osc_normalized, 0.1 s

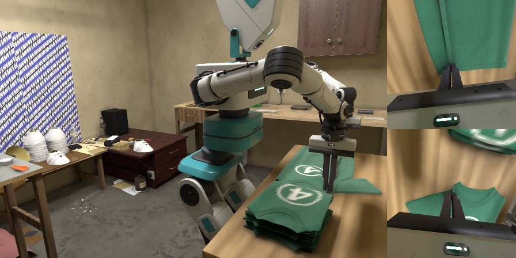R 425 -93 794, 0 0 -100, -100 -1 0, 5. L 424 285 795, 0 0 -100, -100 -1 0, 4. Base. Camera 516 -1007 1212, -55 80 -24, 83 55 -4

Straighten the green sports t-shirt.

[-0.006, 0.001, 0.010, -0.004, 0.005, 0.000, 0.90, -0.006, 0.000, 0.009, 0.000, 0.000, 0.000, 0.90, 0.000, 0.000, 0.000]
